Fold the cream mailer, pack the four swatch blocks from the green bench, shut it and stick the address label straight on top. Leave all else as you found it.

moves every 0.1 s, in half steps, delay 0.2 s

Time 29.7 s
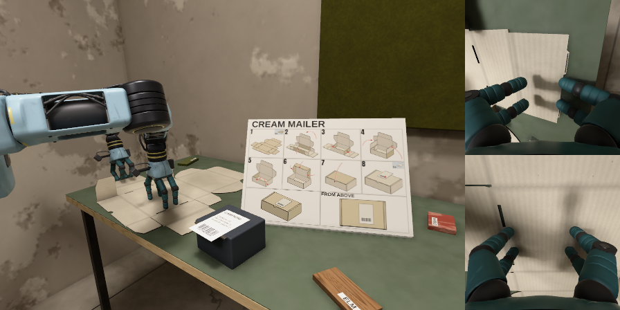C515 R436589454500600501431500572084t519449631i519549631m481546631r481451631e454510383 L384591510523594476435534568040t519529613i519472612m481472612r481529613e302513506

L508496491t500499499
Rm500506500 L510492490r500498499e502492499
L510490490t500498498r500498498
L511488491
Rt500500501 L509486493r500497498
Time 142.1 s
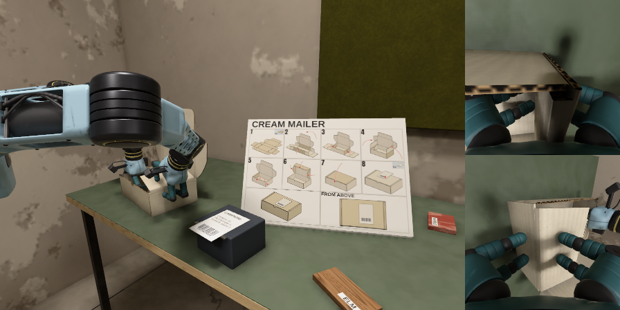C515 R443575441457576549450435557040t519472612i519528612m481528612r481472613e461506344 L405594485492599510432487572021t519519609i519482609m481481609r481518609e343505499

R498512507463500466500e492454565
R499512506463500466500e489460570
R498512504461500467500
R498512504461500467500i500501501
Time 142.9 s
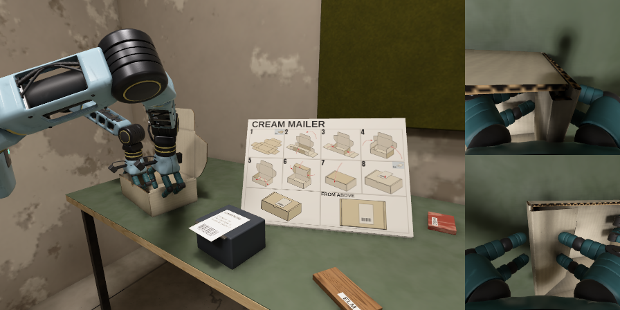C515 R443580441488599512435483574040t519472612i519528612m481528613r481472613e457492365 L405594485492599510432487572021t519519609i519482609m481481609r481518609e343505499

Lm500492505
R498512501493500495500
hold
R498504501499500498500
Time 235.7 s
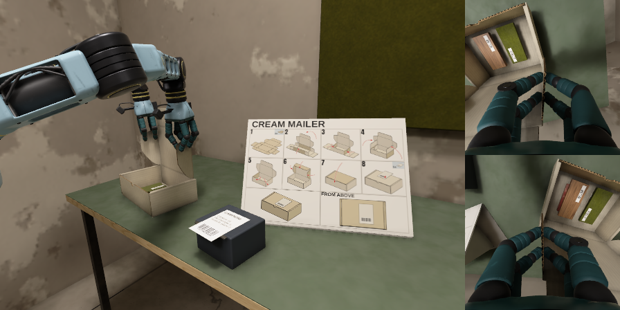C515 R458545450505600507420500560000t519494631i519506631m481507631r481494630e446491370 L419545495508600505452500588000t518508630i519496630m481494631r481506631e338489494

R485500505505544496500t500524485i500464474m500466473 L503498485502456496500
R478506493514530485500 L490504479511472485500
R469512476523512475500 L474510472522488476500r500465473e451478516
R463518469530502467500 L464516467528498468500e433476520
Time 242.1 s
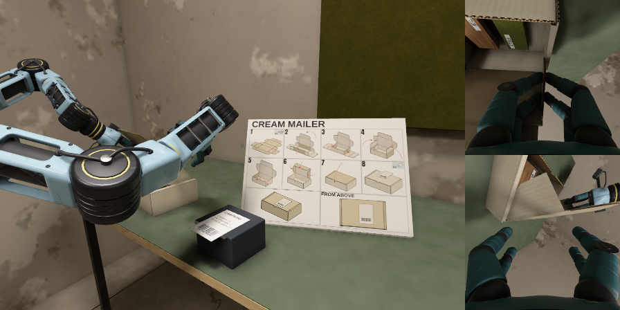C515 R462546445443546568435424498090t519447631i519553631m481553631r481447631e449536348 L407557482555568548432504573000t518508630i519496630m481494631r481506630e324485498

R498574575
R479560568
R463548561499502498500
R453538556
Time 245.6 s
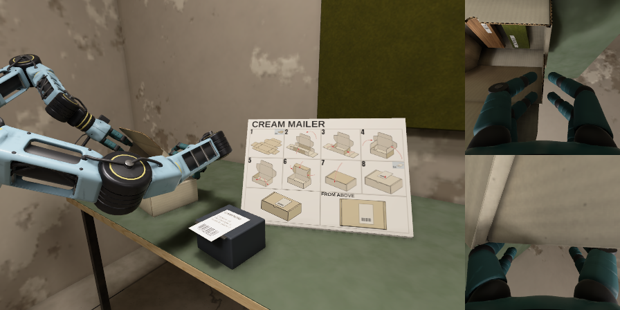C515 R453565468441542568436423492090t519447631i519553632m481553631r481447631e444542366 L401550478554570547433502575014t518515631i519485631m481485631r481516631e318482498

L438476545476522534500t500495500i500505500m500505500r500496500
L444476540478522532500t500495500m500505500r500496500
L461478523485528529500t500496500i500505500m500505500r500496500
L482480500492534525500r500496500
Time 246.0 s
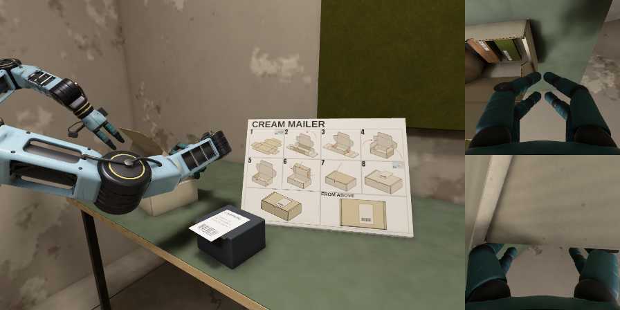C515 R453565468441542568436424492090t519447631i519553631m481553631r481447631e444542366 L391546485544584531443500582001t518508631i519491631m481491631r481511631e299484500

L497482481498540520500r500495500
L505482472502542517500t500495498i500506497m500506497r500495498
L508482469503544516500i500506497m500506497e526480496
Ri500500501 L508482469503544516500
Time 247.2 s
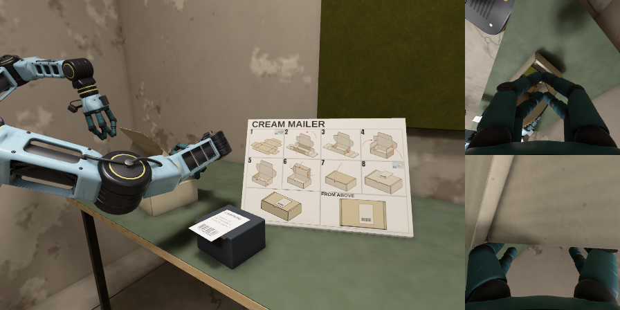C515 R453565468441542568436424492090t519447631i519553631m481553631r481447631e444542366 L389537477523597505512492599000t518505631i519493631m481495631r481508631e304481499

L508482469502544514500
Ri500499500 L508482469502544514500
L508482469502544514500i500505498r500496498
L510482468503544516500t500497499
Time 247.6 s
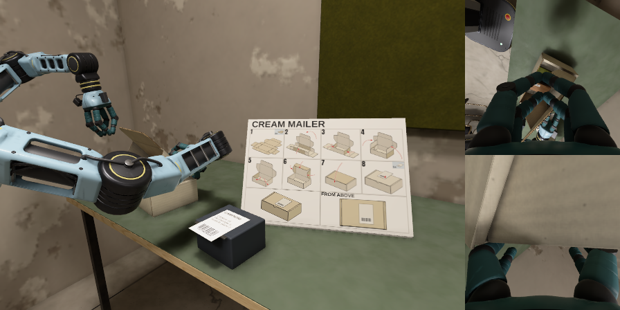C515 R453565468441542568436424492090t519447631i519553631m481553631r481447631e444542366 L391534472515599501539493592000t518505631i519493631m481495631r481508631e310479497

L510482468503544513500e547486484
L511482467503542513500i500504498m500504498
L526486457502536511500
Ri500500499 L541490444501526510500t500498499
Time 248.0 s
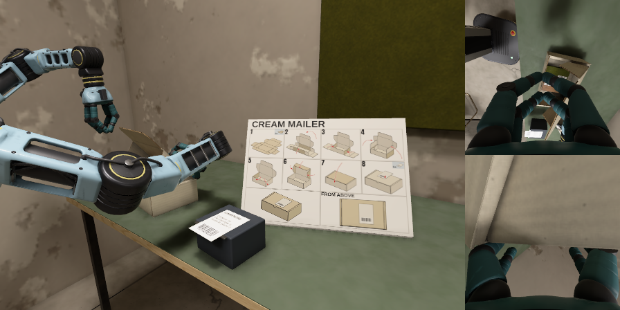C515 R453565468441542568436424492090t519447631i519553631m481553631r481447631e444542366 L392531467506600500562496578000t518506631i519493631m481495631r481508631e318477495

L565494426501516504500e590486454
L582496414m500504498e600488441
L591498406e605492431
L588500409e599500428
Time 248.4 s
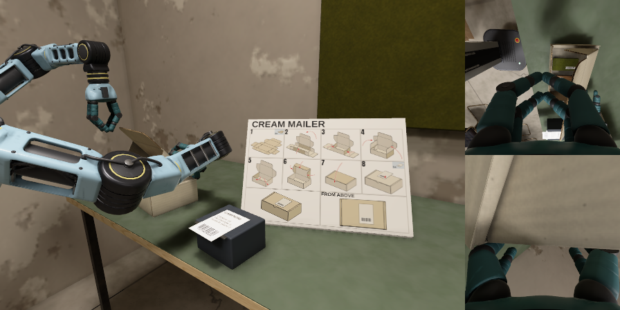C515 R453565468441542568436424492090t519447631i519553631m481553631r481447631e444542366 L399529458500600500575500566000t518506631i519493631m481495631r481508631e330474490

L562500434
Ri500499501
hold
hold
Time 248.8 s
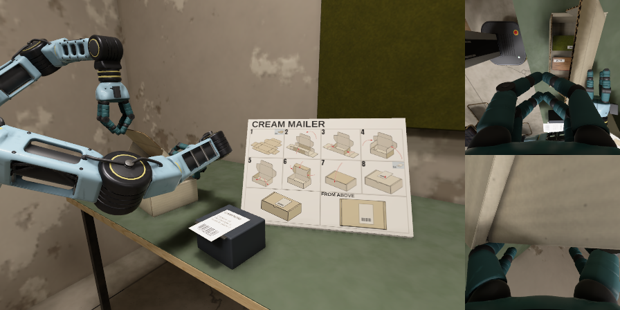C515 R453565468441542569436424492090t519447631i519553630m481553631r481447631e444542366 L414529443499600501576500565000t518506631i519493631m481495631r481508631e346473478

Lm500503498
Lr500497498
hold
hold
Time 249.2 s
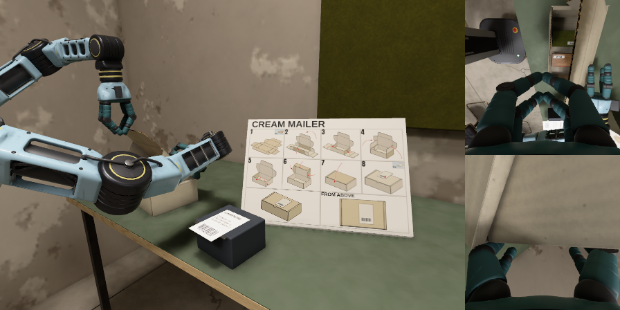C515 R453565468441542568436423492090t519447631i519553631m481553631r481447631e444542366 L415529442500600500576500565000t518506631i519493631m481495631r481508631e347474477

L497500503
hold
Li500503498
L498498501
hold
L497498500
hold
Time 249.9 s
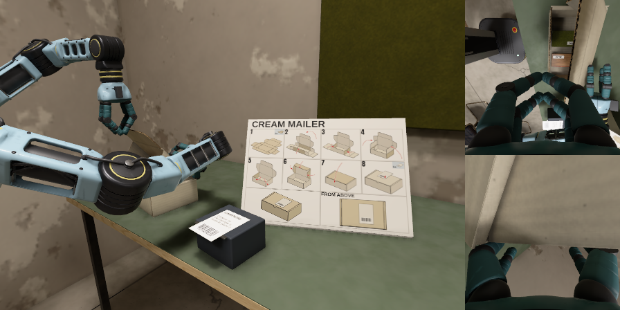C515 R453565468441542568436423492090t519447631i519553631m481553631r481447631e444542366 L415529442500600500576500565000t518506631i519493630m481495631r481508630e347474478

L500504503t500498499
L508514509
L512524511
L508530509
L500532503502500499500
L492532497503500497500
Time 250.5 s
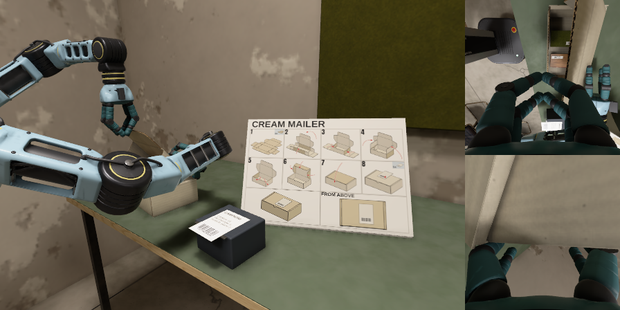C515 R453565468441542568436423492090t519447631i519553631m481553631r481447631e444542366 L416531443500600500576500565000t518506631i519493630m481495631r481508630e348475478

L488532492503500495500e497500503
L488536492t500494497i500510496m500511495r500492497
L490538495503500497500t500485491i500524486m500525485r500479488
L492542497t500478485i500535474m500535473r500469477
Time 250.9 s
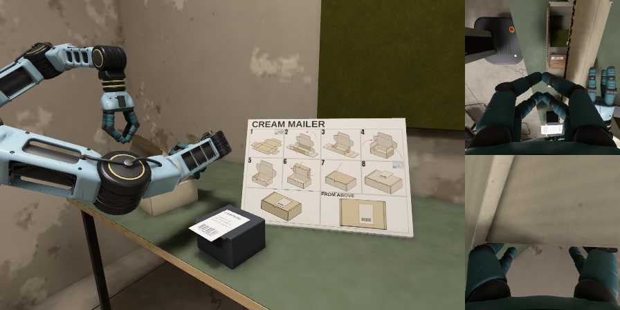C515 R453565468441542569436424492089t519447631i519552631m481553631r481447631e444542366 L415537442503600502576497565000t518505630i519492630m481494631r481506629e347476479

Ri500501500 L490544495502500499500t500478485i500536473m500536472r500469476
L493548495502498499500t500478486r500470477
L497552500503498497500i500536474
Rt500503501 L503556503505500496500m500537472r500471478e510510499
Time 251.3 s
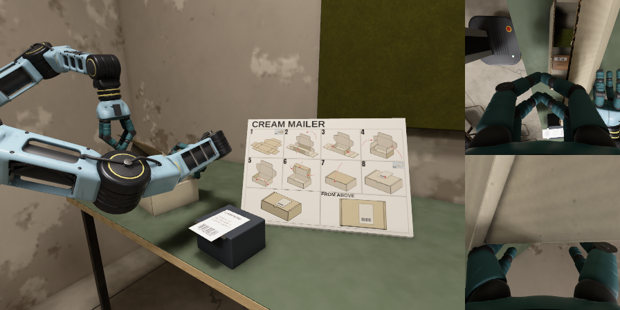C515 R453565468441543568435424491091t518445631i519552631m481553631r481447631e444542366 L414542441505600504576494565000t518502629i519493630m481494631r481503628e347476479

L508554509509500492500
Rt501504501 L516546515511500488500t500478486i500537473r500471478
L525532523515500484500
L530514529516498481500
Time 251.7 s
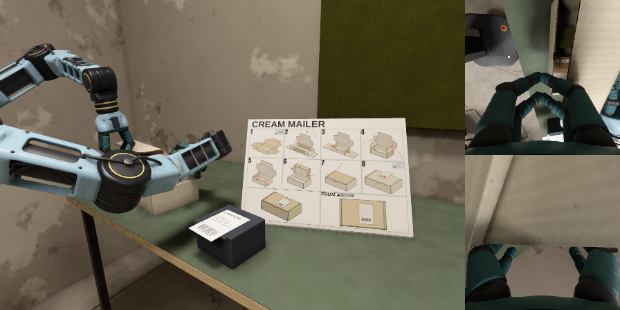C515 R453565468441542569436423492092t518446631i519553631m481553631r481447631e444542367 L414551441510599508575487565000t518502629i519493631m481493631r481502628e348477479

Rt500503500 L532502531519500479500
Ri500499500 L529498528520500475500e498482483
L528500526525500471500e500476476
Ri500498500 L525504523528500468500
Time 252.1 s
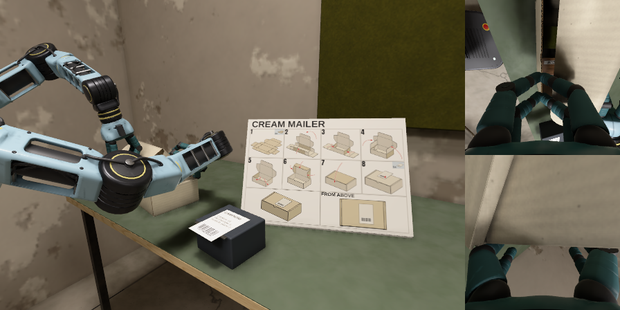C515 R454565468441542569436423492091t519447631i519554631m481553631r481447631e444542366 L418554445519597516573475563000t518502629i519493631m481493631r481502628e349476478

L517504517523500472500
L509502511516500481500
Ri500498500
Rt501501500
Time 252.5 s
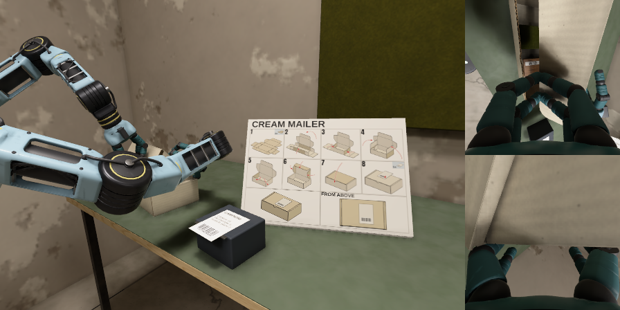C515 R453565468441542569436423492090t518448631i519554631m481553631r481447631e444542366 L423554449535589530567454558000t518502629i519493631m481493631r481502628e349472474

hold
Ri500497500
R496502498502500499500 L497502500
R495502497503498497500t500501501i500497501 L497508500500500497500
R493502495505496493500 L495518497503500495500
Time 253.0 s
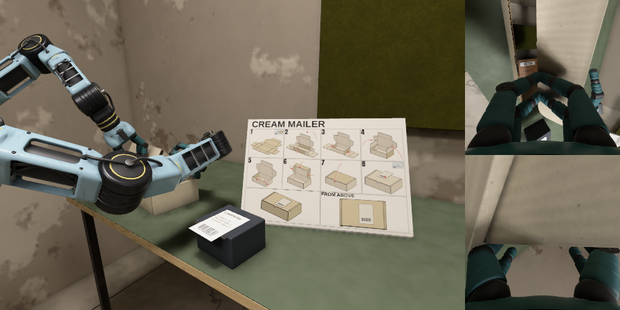C515 R453565468441542569436424492091t519447631i519554630m481553631r481447631e444542366 L424555450538586533565450556000t518502629i519493631m481493631r481502628e349472473

R489502493508494491500 L495524497506500492500
R489504493511492488500 L493526495508500491500
R489504493512492487500 L493528495508500491500
R491504492512492487500 L493530495508500491500
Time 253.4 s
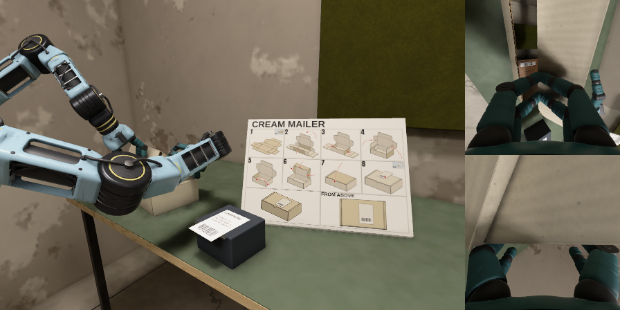C515 R453565468441542569433426488091t519447631i519553631m481553631r481447631e444543365 L423557449541584535564446555000t518502629i519493631m481493631r481502628e350472472

R489504491512490487500 L493532498508500491500e519504479
R489504491511490485500t500501500 L495532497509500489500
R489506491511490485500 L492532497511500488500
R489506491512490487500 L492532497512500487500
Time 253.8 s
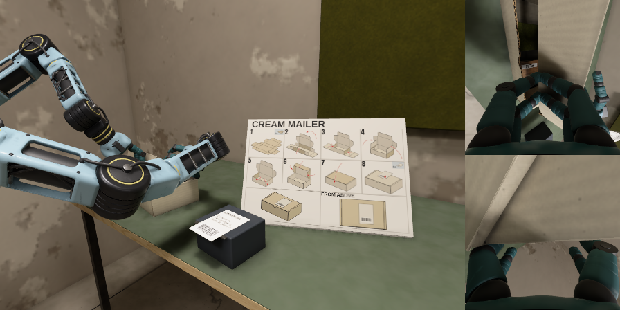C515 R451566467441542569429433480089t519447632i519552631m481553631r481447631e444544363 L422562449546580539560440552000t518502629i519493631m481493631r481502628e353472468

R489506491512490487500 L495528497511500488500
R491506492512490487500 L495524497509500489500
R491506492511490485500t500501500 L496516498
R489506491511490485500
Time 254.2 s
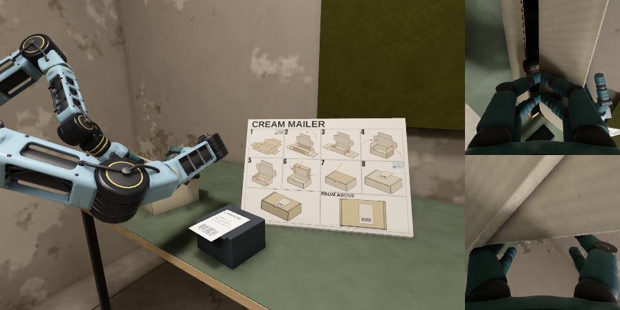C515 R450566466441542569425440473089t519447631i519552631m481553631r481447631e444545362 L422567448551574544556433549000t518502629i519493631m481493631r481502628e356473465

R491508489513490484500i500500499
R491508489513490484500i500501500 L499496498
R491512489514488483500i500502500 L492490494
R490514488517486480500i500503500 L487482488
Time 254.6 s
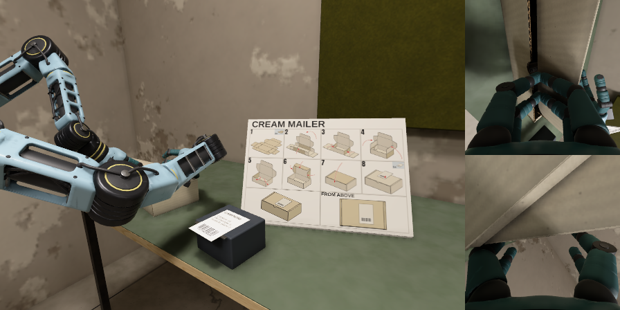C515 R449567465441542569422447465087t519447631i519551631m481553631r481447631e443546361 L421569448553572545554430547000t518502629i519493631m481493631r481502628e358475463

R490516488517486477500t500500499i500504499 L481474484
R490514488519484476500i500504499 L479468484
R488512489520484475500 L478464495
R487512490520484475500 L478464508
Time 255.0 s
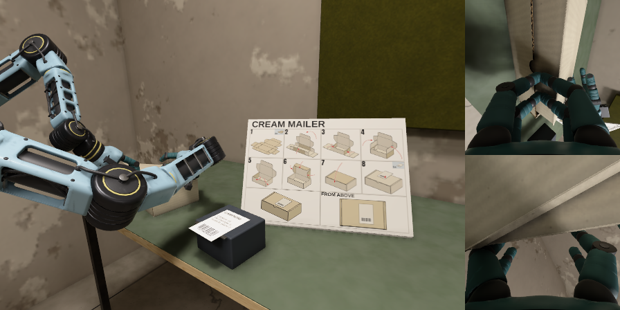C515 R448568464441542569420459456088t518448631i519552631m481553631r481447631e443547359 L419567446553572546554430547000t518502629i519493631m481493631r481502628e357473463

R488512492519486476500t500500501 L477464517
R491512492519486479500t500500501 L479464521
R493508495514490485500 L479464521
L480466520
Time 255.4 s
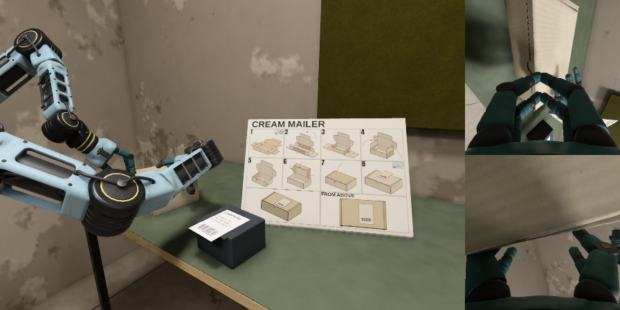C515 R446570462441542569420478445090t518447631i519553631m481553631r481447631e442549357 L415560447553572545554430547000t518502629i519493631m481493631r481502628e351468466

L486476515i500536473e475484508
Ri500502500 Lt500484490i500530480m500530479r500478484
Lt500490494i500521488m500522487r500486491
R497504497500500497500 Lt500496498i500511495m500512494r500496497
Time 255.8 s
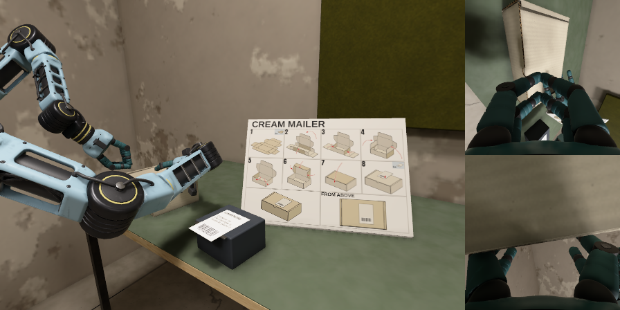C515 R446571462440542569421483441090t518447631i519553631m481553631r481447631e442549357 L413555450553572545554430547000t518502629i519493631m481493631r481502628e346465468

Lt500501500i500503498m500504498r500503500
Lt500501500m500503498
Li500503498
R501496502 L491494511497500505500
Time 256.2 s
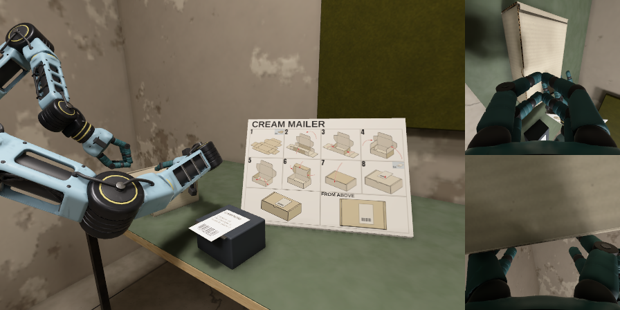C515 R446571462440542569421483441090t518447631i519553631m481553631r481447631e442549357 L413555450553572545554430547000t518505630i519493631m481494631r481506629e346465468

R511484509 L479486534489500515500
R521458503 L467476554481500521500i500503499
R531424487i500500499 L462472567477500525500m500503499
R537402466i500499500 L459472569475500526500
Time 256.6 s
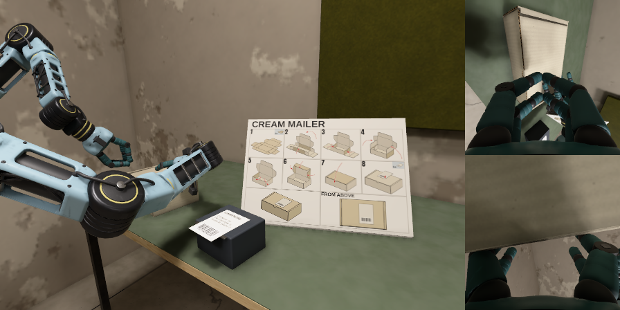C515 R447570462441542569421483441092t518447631i519554631m481553631r481447631e442549358 L411554452550574544557433548000t518506630i519492630m481494630r481508629e343464471

R539390453 L461472568474500528500
R532406457 L467476554480500523500
R519442473i500499500 L479486534
L489494515495500507500m500503499
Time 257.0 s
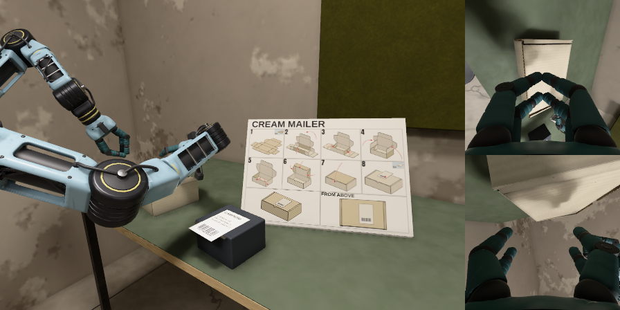C515 R454553457441542569420484442091t518447631i519554631m481553631r481447631e447541355 L404549465536588531567453558000t518506630i519492631m481494630r481508629e325467486

Lr500498500
Li500504499
L499500498
R499498498500500497500t500506500i500493500m500494500r500506500 L496496501500496500500r500497499e500494494
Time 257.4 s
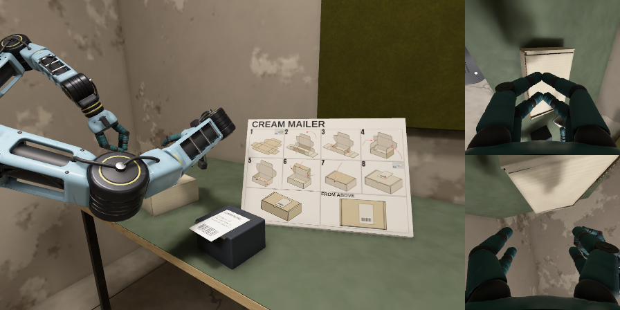C515 R456549455441542569421484441090t518447631i519553631m481553631r481447631e447540354 L402548468532591527569458559000t518506630i519492631m481494630r481508629e323468487

R506498492503498485500t500512500i500487500m500488500r500512500 L481480511496484495500
R515498484504498468500t500511500i500487500m500488500 L464460520491472492500m500504499
R521498479506498458500t500511500i500488500m500488500r500511500 L451446529487462490500t500498499
R523498478505498454500t500512500i500488500m500488500r500511500 L447442530484458490500
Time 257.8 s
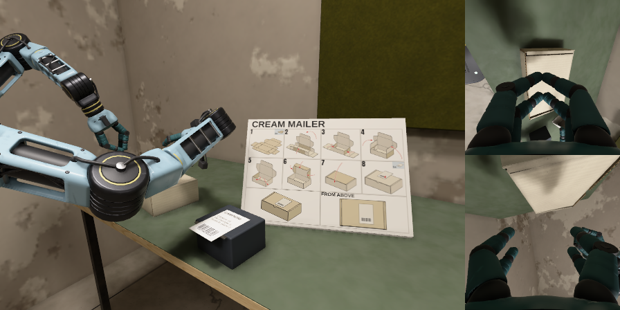C515 R456549455442543569420486441079t518453631i519548631m481548631r481452631e447540354 L402547468532591528567458561000t518506630i519493631m481494631r481508630e322467487

R526498478507498452500t500512500i500488500m500488500r500512500 L445442531484456490500e427520523
R526498478507496452500t500512500i500488500m500488500r500512500 L448442531485456489500e429526524
R526498478507496452500t500510500i500489500m500488500r500512500 L446442533485456489500e433536526
R526500478505498451500t500506500i500495500m500495500r500505500 L446440533485456492500e435532519
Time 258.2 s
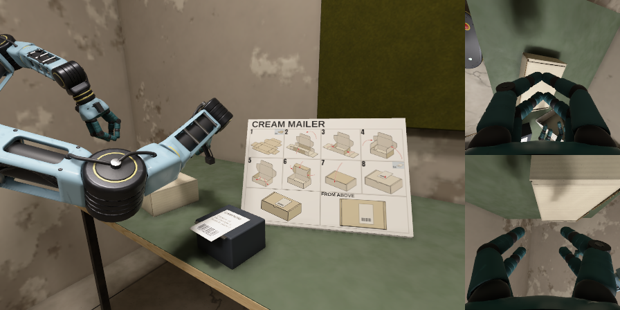C515 R462549451456556570421513440046t518469631i519531631m481532631r481467631e449537348 L392537474531591527545461580000t518506630i519493631m481495631r481508630e306469491

R525500476505498451500t500504500i500496500m500495500r500506500 L445440531485456492500
R525500476507498452500t500506498i500492498m500491498r500509498 L445440531485456492500e445532510
R525498476507496452500t500501500i500499500m500498500r500502500 L445440531485456489500e448536510
R526498478507496452500i500500501r500501500 L446440533485456489500e451534508
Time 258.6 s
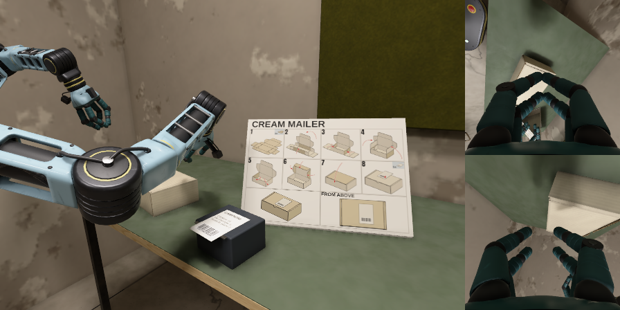C515 R466549448470564571428534439031t518477631i519524631m481525631r481475631e449535343 L384528479530592526523466591000t518506630i519493631m481495631r481508630e297474493

R526498478507498452500i500502501m500502501 L446440533484456490500e460534508
R525500476507498452500m500501500r500499500 L446440533484456490500e464530504
R525500476507498452500 L446440533485456492500e467526502
R525500476505496454500 L449444530487458490500e470518496
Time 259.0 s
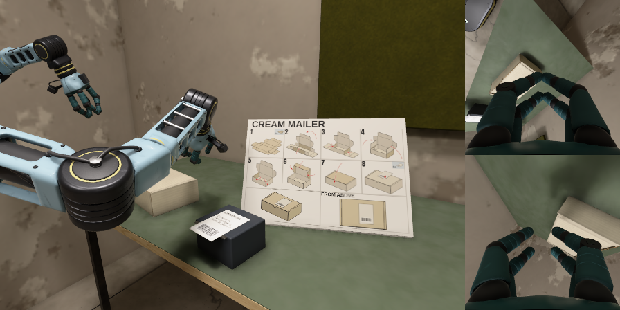C515 R472549444490567574444557440028t518478631i519522631m481522631r481479631e448533334 L374516485530592525494476597000t518506630i519493631m481495631r481508630e286481495

R526500478505496454500 L464460520490470495500
R527502477507498452500
R527502477507498452500
R525502476506498455500 L497498500
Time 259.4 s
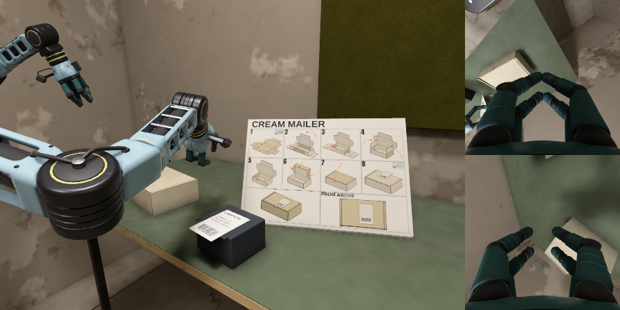C515 R477549440507565576464572441028t518478631i519522631m481522631r481478631e447532328 L367508490529593524472484595000t518506630i519493631m481495631r481508630e281484495

R515500484504498468500
hold
R500498497
hold
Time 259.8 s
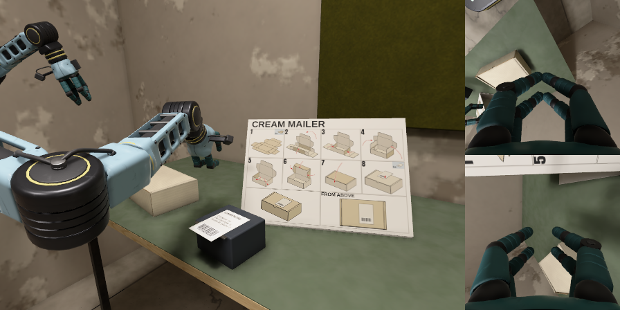C515 R481549437521559578483581443028t518478631i519522631m481522631r481478631e445531322 L366508490528593524471484594000t518506630i519493631m481495631r481508630e281484494

hold
B499502497
B497509486
B495519472
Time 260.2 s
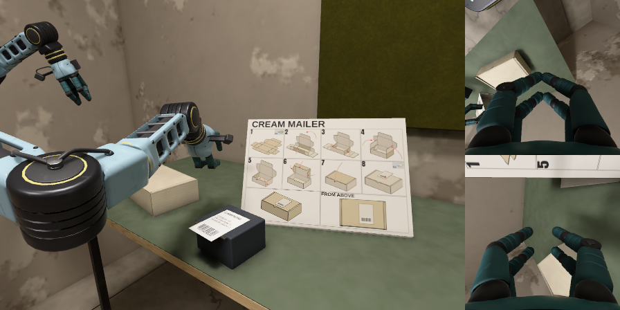C515 R481549436522559578484581443028t518478631i519522631m481522631r481478631e445531322 L366508490528593524471484594000t518506630i519493631m481495631r481508630e281484494

B493529458
B491538446
B490544437
Lr500497499 B489548431
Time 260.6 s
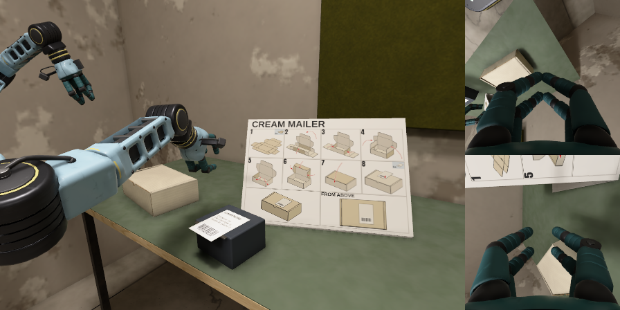C515 R477550425531559575477581446028t518478631i519522631m481522631r481478631e427531316 L369508492531593521483484597000t518506630i519493631m481495631r481508630e285484507

B489549428
B489549429
B490546433
B490541440
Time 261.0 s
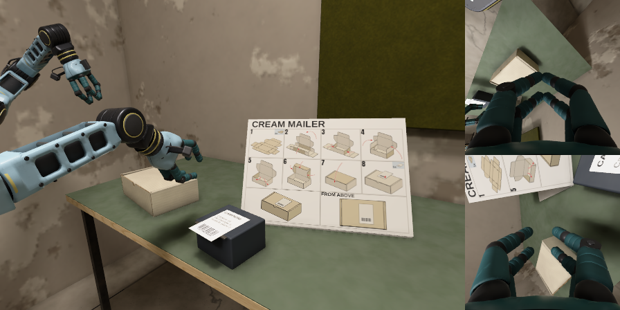C515 R466549407546559566466581452028t518478631i519522631m481522631r481478631e394531311 L375508496535593514504484599000t518506630i519493631m481495631r481508630e297484528

B492534450
B494525463
B496516477
B498506491
